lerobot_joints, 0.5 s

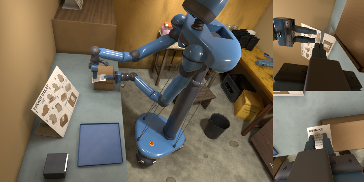R joints -19 56 52 0 -108 13, 682 -10 972, 0 0 -100, 10 -99 0, 25. L joints -41 6 97 -72 -49 -21, 597 -19 957, 99 9 -9, -9 -1 -100, 0. Torso joints 637. Base. Camera 539 1167 1983, -13 -71 -69, -99 3 16
{"right_j1.pos": -18.9, "right_j2.pos": 56.4, "right_j3.pos": 52.1, "right_j4.pos": -0.1, "right_j5.pos": -108.3, "right_j6.pos": 13.0, "right_grip.pos": 27, "left_j1.pos": -40.9, "left_j2.pos": 5.6, "left_j3.pos": 97.0, "left_j4.pos": -71.9, "left_j5.pos": -49.2, "left_j6.pos": -21.4, "left_grip.pos": 0, "t1.pos": 636.5, "forward.pos": 0.0, "left.pos": 0.0, "turn_left.pos": 0.0}

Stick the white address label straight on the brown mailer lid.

{"right_j1.pos": -19.2, "right_j2.pos": 56.6, "right_j3.pos": 51.7, "right_j4.pos": -0.2, "right_j5.pos": -108.2, "right_j6.pos": 13.2, "right_grip.pos": 27, "left_j1.pos": -40.6, "left_j2.pos": 5.4, "left_j3.pos": 97.3, "left_j4.pos": -71.7, "left_j5.pos": -49.1, "left_j6.pos": -21.4, "left_grip.pos": 4, "t1.pos": 636.5, "forward.pos": -14.9, "left.pos": -108.3, "turn_left.pos": -2.3}
